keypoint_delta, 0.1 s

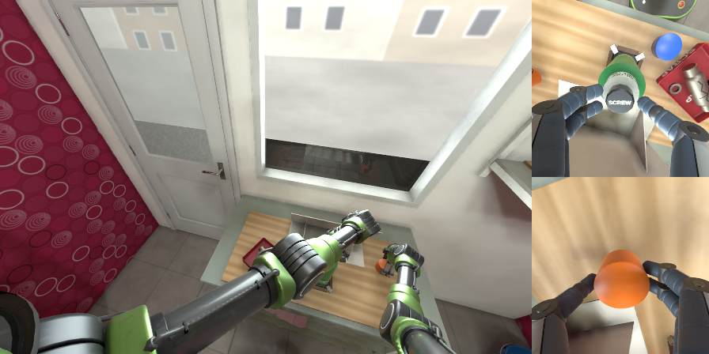R 580 945 412, 0 100 0, -43 0 -90, 52, tips 0 -35 145, 12 34 146, -12 35 147. L 269 765 378, 5 100 -1, -99 5 9, 42, tips 0 30 145, 12 -29 146, -12 -29 147. Base. Camera 1023, 0 66 75, 100 0 0

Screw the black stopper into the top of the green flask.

R500500500494500487506500514t500513497i500490499m500488498 L500500500508500499492501500t500492500i500508500m500505500 B500500500
